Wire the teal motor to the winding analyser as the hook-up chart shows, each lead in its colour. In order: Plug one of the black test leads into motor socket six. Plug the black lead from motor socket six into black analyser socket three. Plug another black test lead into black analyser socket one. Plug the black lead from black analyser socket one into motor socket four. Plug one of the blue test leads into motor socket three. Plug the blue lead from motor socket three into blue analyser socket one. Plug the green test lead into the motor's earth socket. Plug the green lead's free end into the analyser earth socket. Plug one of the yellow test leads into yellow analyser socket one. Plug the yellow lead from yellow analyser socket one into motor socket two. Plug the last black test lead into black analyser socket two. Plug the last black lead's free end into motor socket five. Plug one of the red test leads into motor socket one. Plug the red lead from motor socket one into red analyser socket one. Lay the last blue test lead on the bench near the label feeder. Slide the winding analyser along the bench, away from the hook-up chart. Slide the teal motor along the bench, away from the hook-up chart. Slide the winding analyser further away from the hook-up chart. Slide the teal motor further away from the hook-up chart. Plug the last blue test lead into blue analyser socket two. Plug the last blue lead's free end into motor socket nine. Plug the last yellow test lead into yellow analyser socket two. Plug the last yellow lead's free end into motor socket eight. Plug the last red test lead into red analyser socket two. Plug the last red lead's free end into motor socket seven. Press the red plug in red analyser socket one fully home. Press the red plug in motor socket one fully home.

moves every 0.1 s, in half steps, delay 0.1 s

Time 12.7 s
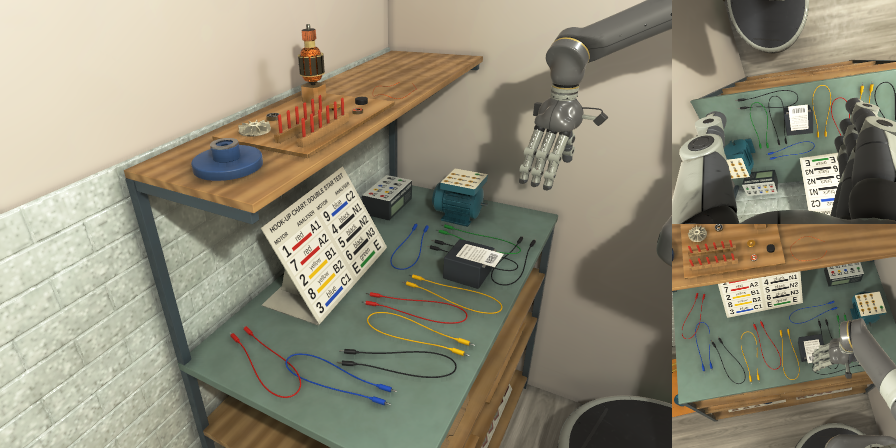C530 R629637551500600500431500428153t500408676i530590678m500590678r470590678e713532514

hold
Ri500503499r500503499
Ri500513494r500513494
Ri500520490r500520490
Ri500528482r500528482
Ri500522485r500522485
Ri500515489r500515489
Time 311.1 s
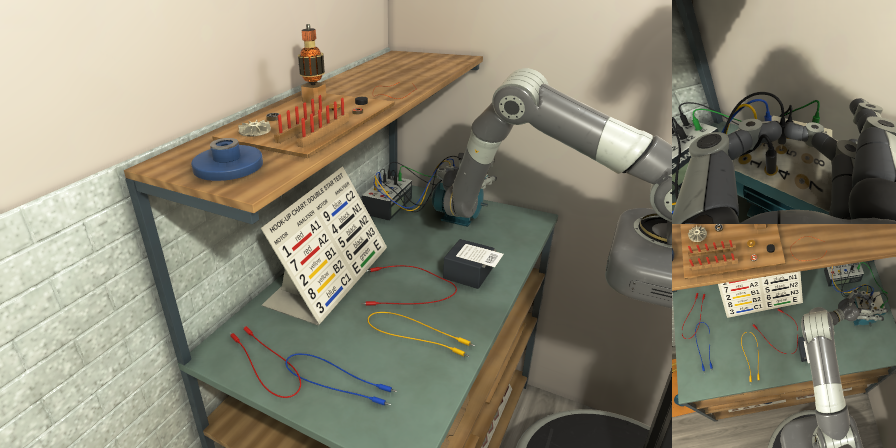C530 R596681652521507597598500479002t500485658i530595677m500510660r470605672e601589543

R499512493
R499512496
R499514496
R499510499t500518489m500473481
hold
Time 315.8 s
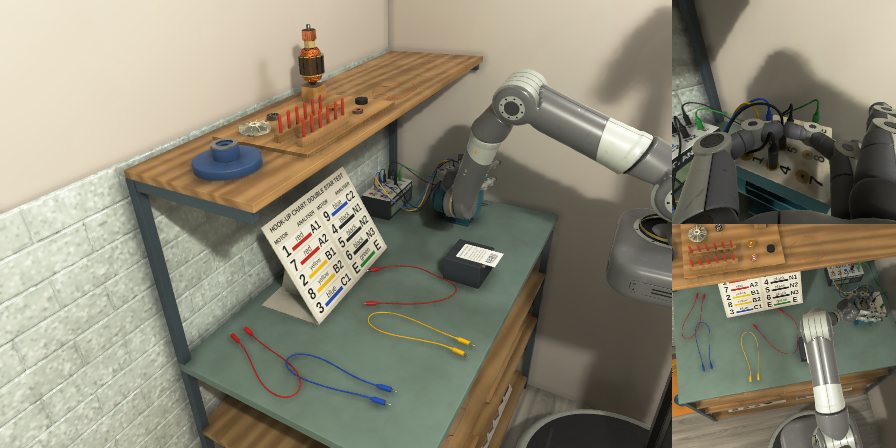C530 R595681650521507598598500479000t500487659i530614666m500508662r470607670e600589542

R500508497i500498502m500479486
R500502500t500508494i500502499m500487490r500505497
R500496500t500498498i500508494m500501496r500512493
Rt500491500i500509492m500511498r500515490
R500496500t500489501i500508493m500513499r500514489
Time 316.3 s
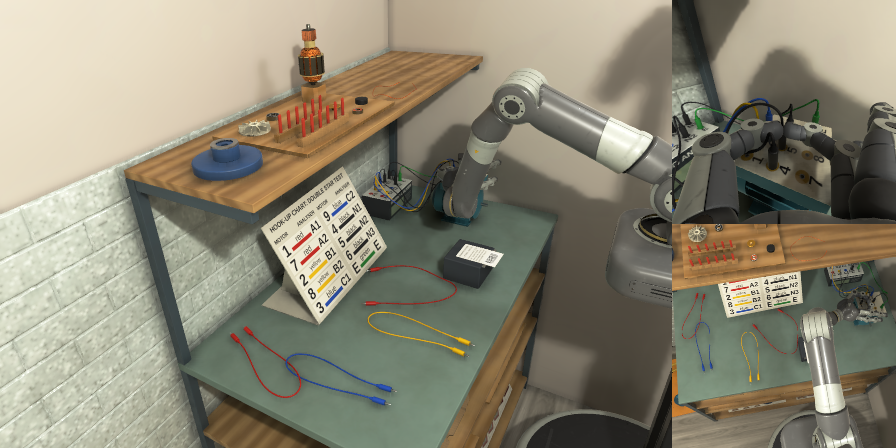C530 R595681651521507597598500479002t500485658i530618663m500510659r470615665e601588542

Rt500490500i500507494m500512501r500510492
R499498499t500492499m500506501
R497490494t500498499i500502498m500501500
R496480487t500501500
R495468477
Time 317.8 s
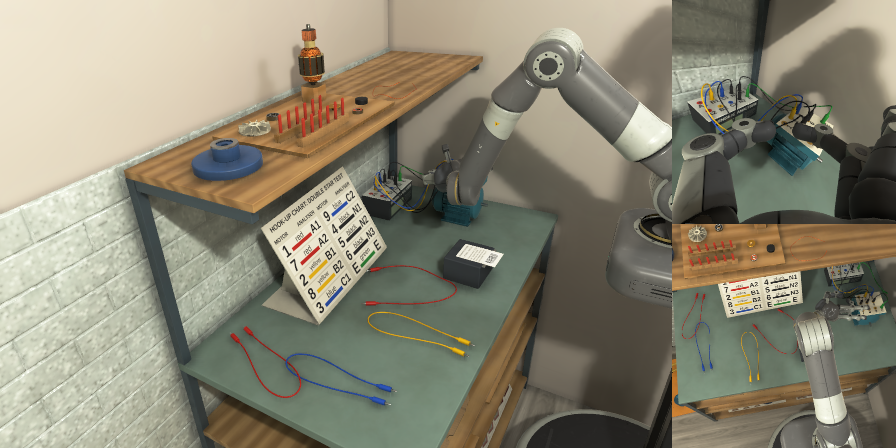C530 R573671621496527596593466513020t500477658i530625657m500521660r470625657e611564526

R434538446489444434500e511488500
R441536448494442435500e513488502
R447534448497442435500
R451532447501442434500
R457528447504442434500
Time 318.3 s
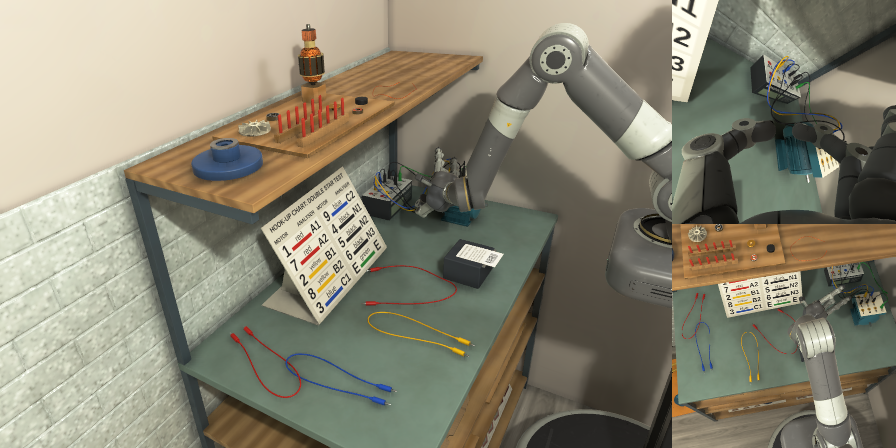C530 R557681606469542585537423552020t500477658i530625657m500521660r470625657e612562524

R464526449507442434500
R465524450510442437500
R467522449511442438500
R470522449510442440500
R471520451510444440500
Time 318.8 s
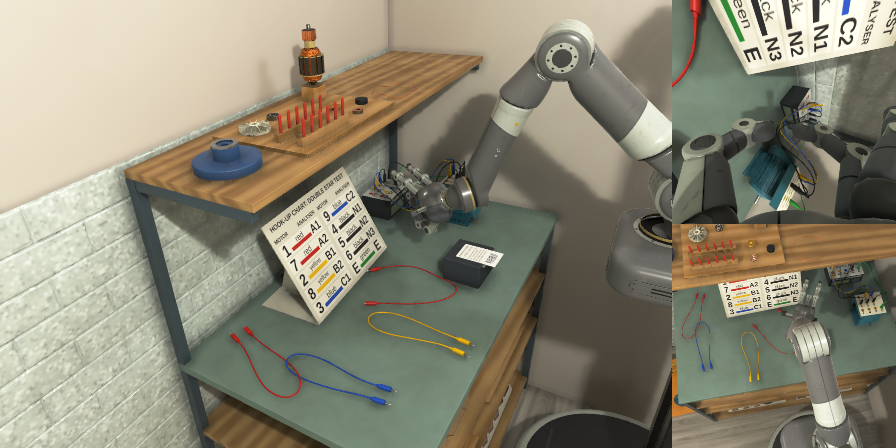C530 R547688591457558569457419541020t500477658i530625657m500521660r470625657e612559518

R471518451510444440500
R471518448508442441500
R471518448507442445500
R472516449506444448500
R472516449504446451500
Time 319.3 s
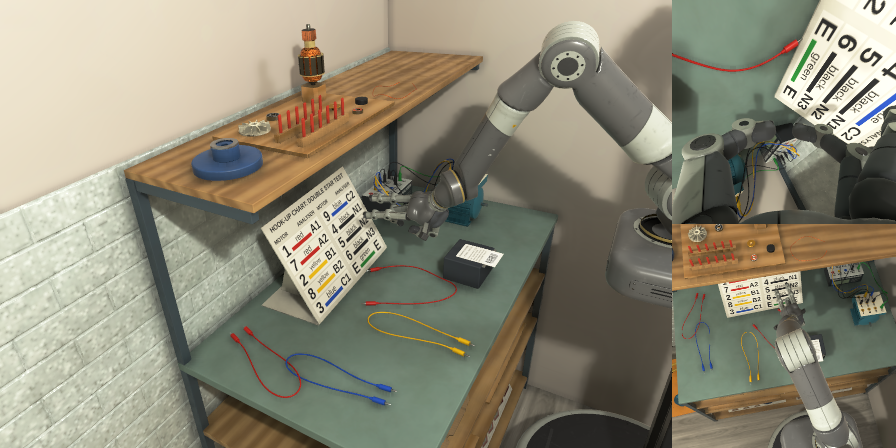C530 R539694577460576552410456496020t500477658i530625657m500521660r470625657e608560503

R468516445501444450500
R466518445498440450500
R463522442494436452500
R461526440492434453500
R459526437488432457500e474532522
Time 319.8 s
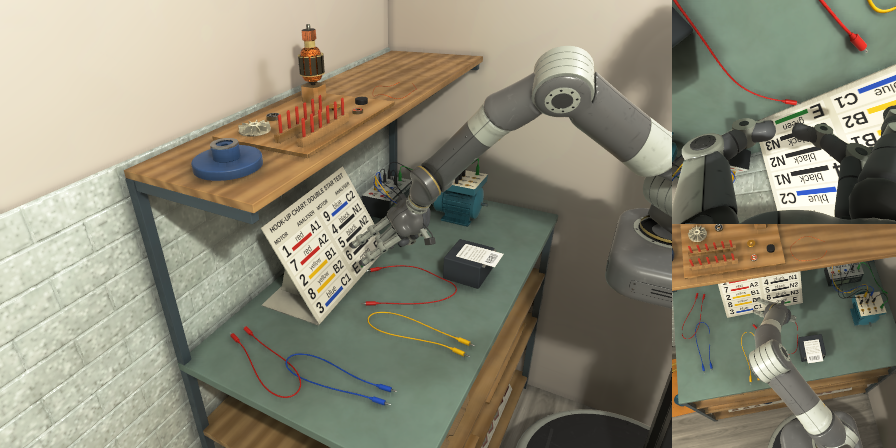C530 R530699562474591532415494447020t500477658i530625657m500521660r470625657e602567490

R453528432482430460500
R452532433477430466500
R449536436474430472500
R452540439474430478500
R457546442478434485500e468568548
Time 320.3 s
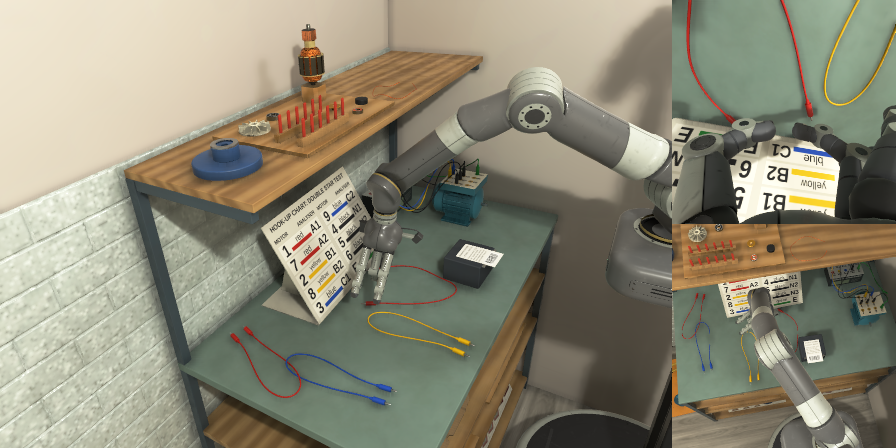C530 R518708543494600505469503405020t500477658i530625657m500521660r470625657e593579500

R469546458486452494500e475556526
R484540474493474498500
R493524487496490501500
hold
hold
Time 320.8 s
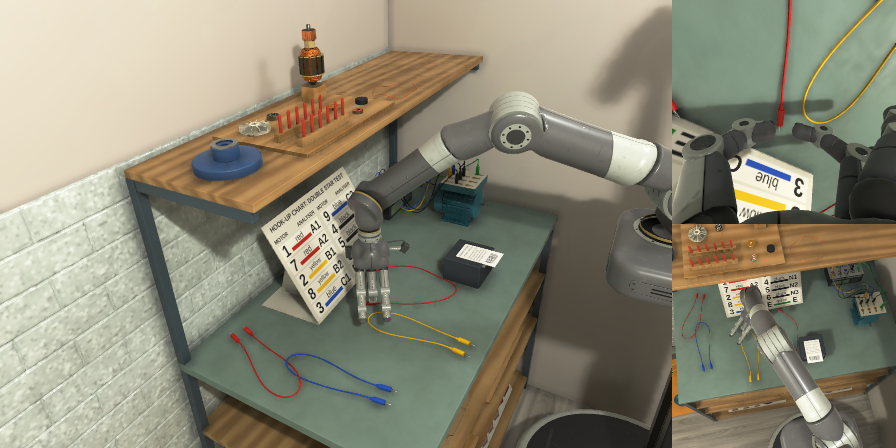C530 R513717534500600495501495400020t500477658i530625657m500521660r470625657e587592507

R500500500
R500502500
R504516502500504500500
R508530503500506500500
R508536503500506500500
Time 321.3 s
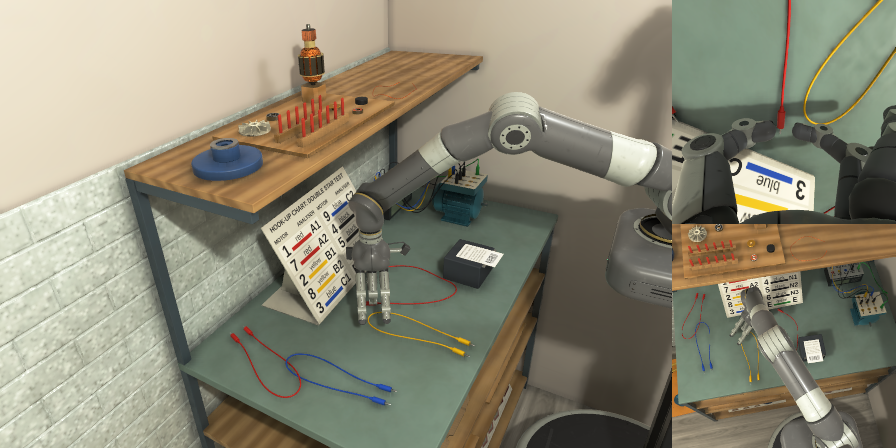C530 R513721535500600495498495400020t500477658i530625657m500521660r470625657e587593508

R506532500
R503524500
R501518501
R500510500
hold
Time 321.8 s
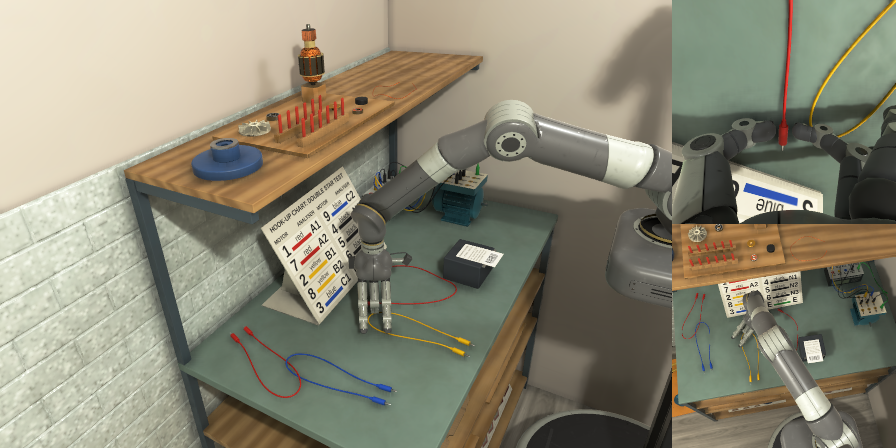C530 R514727535500600495497495400020t500478657i530625657m500521660r470625657e586596508

hold
Rt500504500m500495500
hold
hold
Rt500503500m500495500
R501502499m500495500
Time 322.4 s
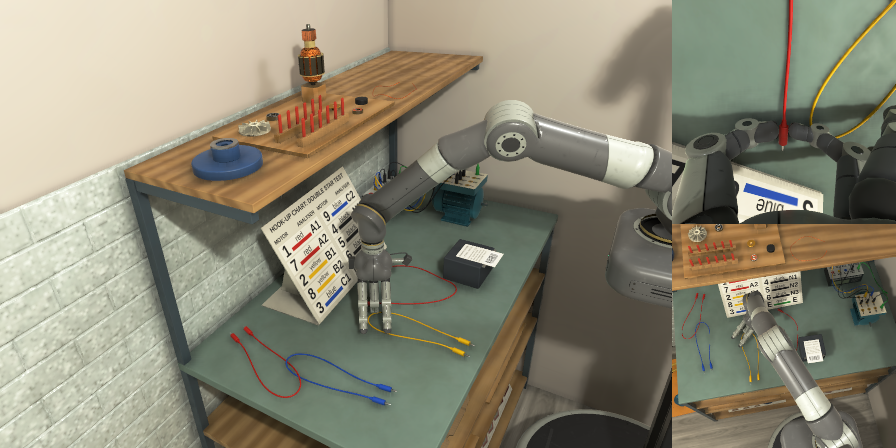C530 R514727535500600495497495400011t500482657i530625657m500515660r470625657e586596508

Rt500503501m500495500
Rt500498501m500499500
Rt500504498i500497503m500492495r500498502
Rt500510494i500494505m500483489r500495505
Rt500515491i500493506m500476483r500491508
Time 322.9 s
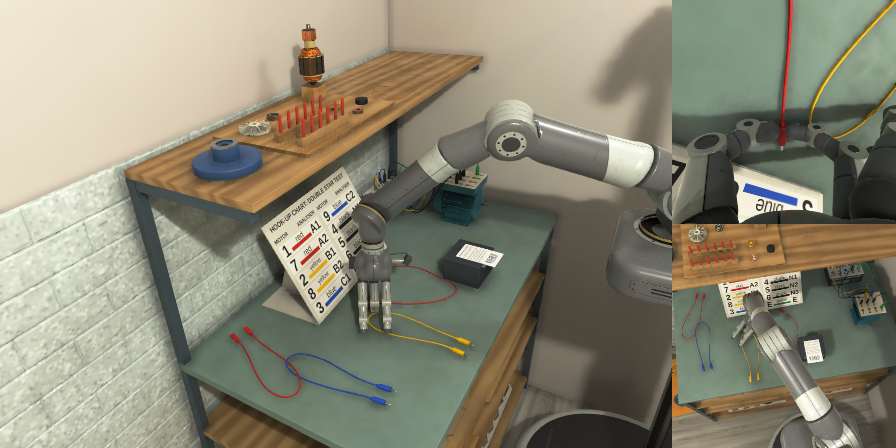C530 R514727535500600495497495400006t500483657i530624658m500511659r470624658e586596508

Rt500513492i500492506m500480487r500491507
Rt500514493i500492506m500479488r500492506
Ri500492506m500478486r500492506
Rt500514492i500492505m500477485r500492505
Rt500515492i500492505m500475484r500492505
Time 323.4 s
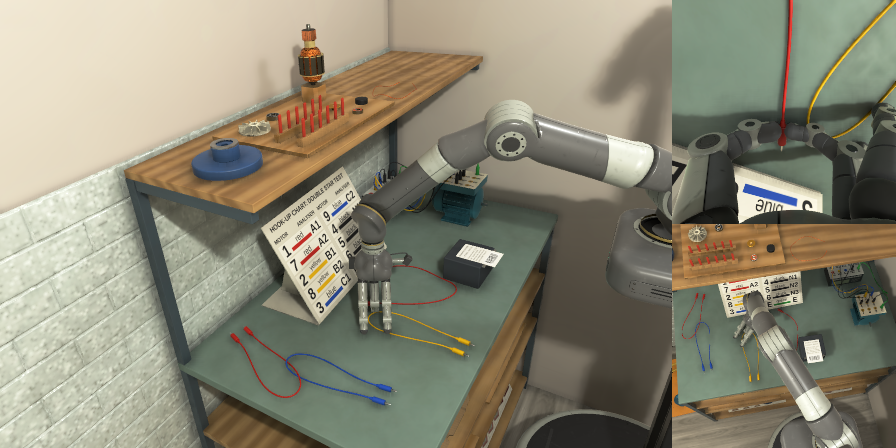C530 R514727534500600494497494400003t500485657i530615665m500511659r470611668e586596509

R503492506504504502500
R509472513510514502500t500516491i500492505m500475483r500492505
R520454525517530506500i500492505m500474482r500492504
R535444541521552514500i500492505r500494503e526432443
R547446557523568519500i500492504r500496502
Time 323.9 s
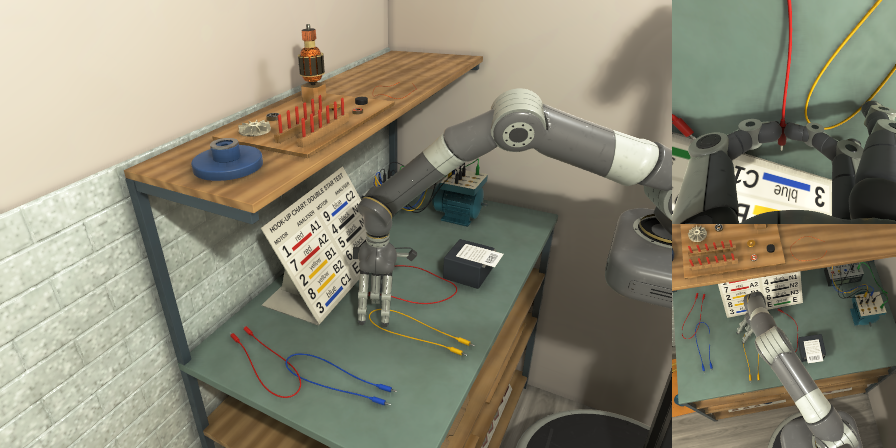C530 R519718540494600505473503404003t500485657i530605671m500510660r470601674e590586501

R552456566522574524500i500492504r500495502
R554464570520576528500i500493504
R554468573518576532500
R551470570514574536500r500498501
R547472568510574540500
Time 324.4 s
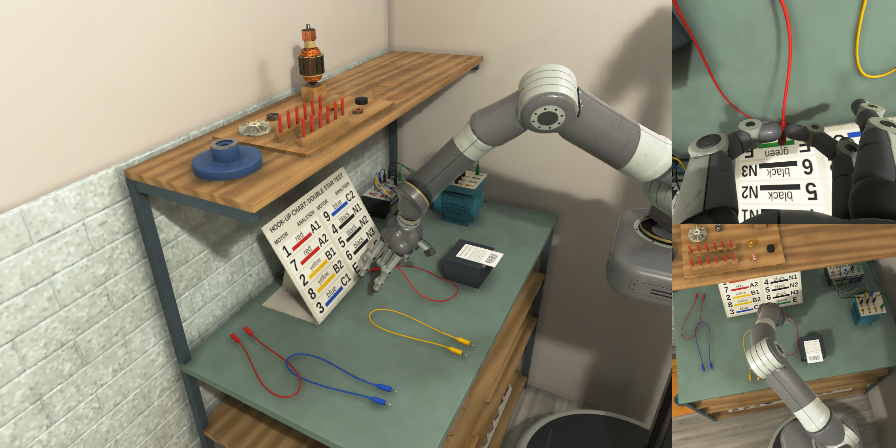C530 R531708558480594529419501442003t500485657i530596676m500511660r470596676e596575491

R544472568510574543500
R541474565507572546500
R536474562504568548500
R535474565502566550500e523468558
R536472562502564550500e529464576
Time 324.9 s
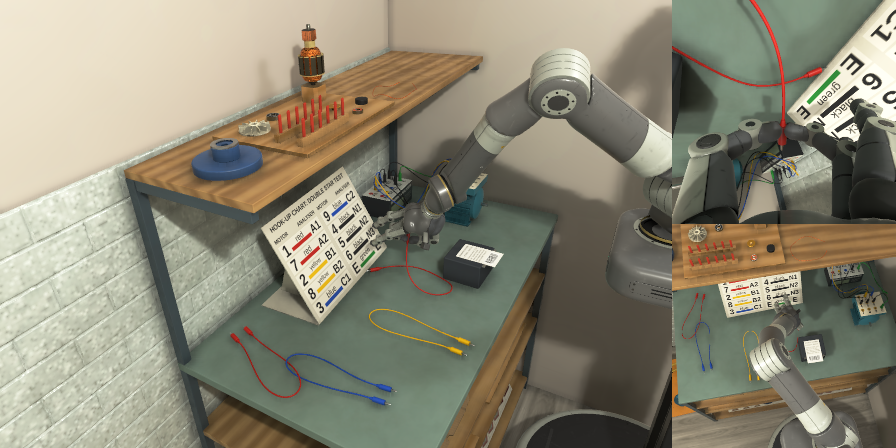C530 R543700579469579553410457511003t500485657i530595676m500511660r470595676e602567495

R534472561501562551500e531470581
R533470562501560554500
R530470562499558555500
R530468562499556558500
R535466565497554559500
